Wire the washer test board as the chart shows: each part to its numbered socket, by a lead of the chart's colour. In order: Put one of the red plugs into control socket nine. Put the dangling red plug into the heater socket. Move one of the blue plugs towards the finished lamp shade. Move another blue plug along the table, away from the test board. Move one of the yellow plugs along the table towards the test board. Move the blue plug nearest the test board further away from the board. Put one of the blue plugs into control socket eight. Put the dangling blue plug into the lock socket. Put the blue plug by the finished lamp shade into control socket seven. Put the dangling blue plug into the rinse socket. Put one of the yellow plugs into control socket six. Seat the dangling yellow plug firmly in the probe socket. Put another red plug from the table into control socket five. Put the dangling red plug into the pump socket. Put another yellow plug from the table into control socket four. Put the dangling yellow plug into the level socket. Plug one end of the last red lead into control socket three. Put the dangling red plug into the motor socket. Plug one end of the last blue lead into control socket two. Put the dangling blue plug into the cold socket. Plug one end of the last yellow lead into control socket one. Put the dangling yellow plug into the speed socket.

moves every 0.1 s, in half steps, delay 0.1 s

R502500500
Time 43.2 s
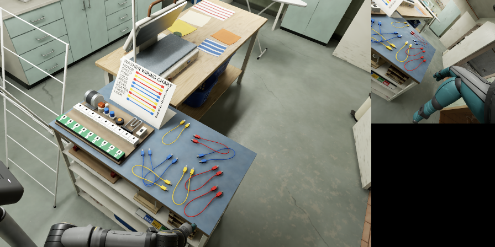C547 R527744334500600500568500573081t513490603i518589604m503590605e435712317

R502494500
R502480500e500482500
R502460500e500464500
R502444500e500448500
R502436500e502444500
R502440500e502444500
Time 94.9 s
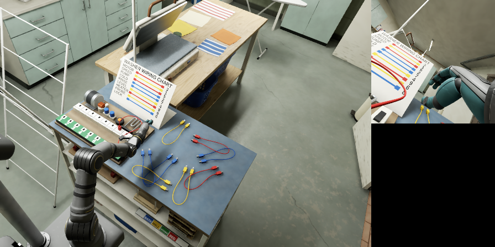C547 R483775491520565573539426556031t513517604i518560605m503561605e436713389

R586540456466444453500
R585540453466442453500e562522508
R579538450466442455500
R577538448465440459500
R572538445463440460500
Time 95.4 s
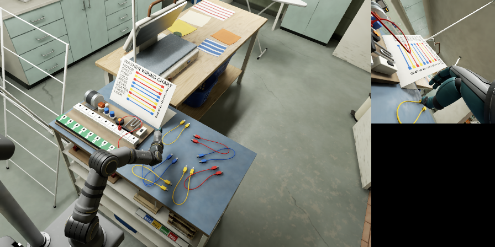C547 R499783481517576563489438577031t513517604i518560605m503561605e449716390

R571536440461442462500
R565534439456442463500
R561530439454446464500
R557528440451448468500
R550524445453454470500
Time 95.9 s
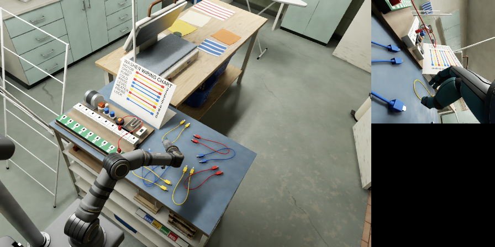C547 R513790469516587546445469577031t513517604i518560605m503561605e460724392

R540518453458462475500
R530514463467472479500
R521508476478482486500
R513504484485488491500
hold
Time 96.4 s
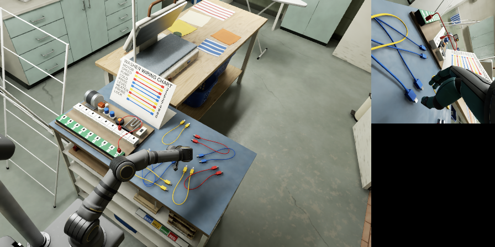C547 R520794460522594528426497567031t513517604i518560605m503561605e465731394

R503500496
hold
hold
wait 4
R502520498500498500500
R507540497
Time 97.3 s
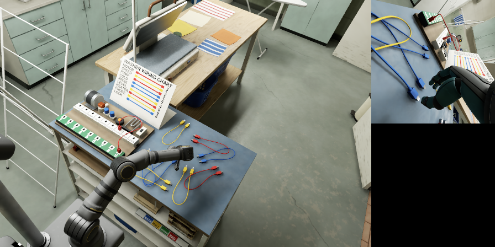C547 R521794460522594526424500565031t513517604i518560605m503561605e466732395

R509558498
R509562498500498500500
R507556497
R502544498
R500532498
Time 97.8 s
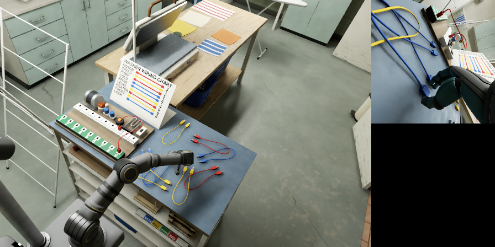C547 R522805459522594526423500564031t513517604i518560605m503561605e468737396

R500522500
R500514500
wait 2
R500504502
R497504504i500501500
hold
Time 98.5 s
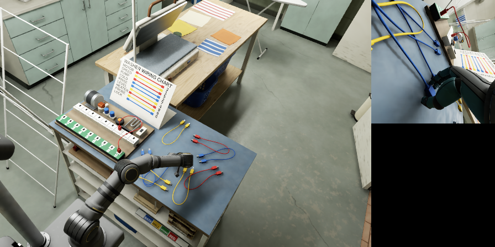C547 R522808459522594527423499564030t513517604i518560605m503561605e469739396

R497504504
Ri500503501
hold
Ri500504501
Ri501505501m500501500
hold
Ri501506501
hold
Ri501507501
